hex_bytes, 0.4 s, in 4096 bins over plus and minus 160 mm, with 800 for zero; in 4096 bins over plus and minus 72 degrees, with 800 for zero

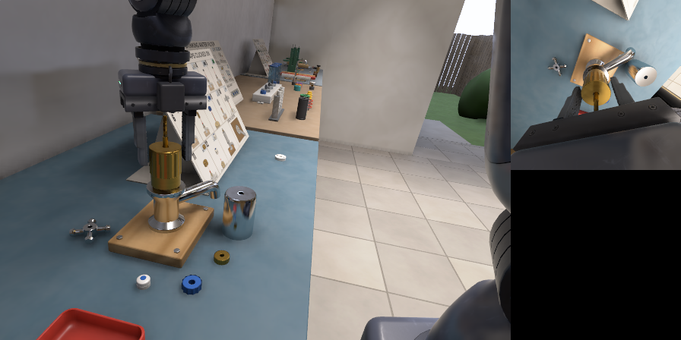R -119 188 438, 1 100 0, 87 0 49, 56. Camera 1194, 4 42 91, 99 -11 0

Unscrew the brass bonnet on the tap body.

7FC7FB8097FE800D167EB
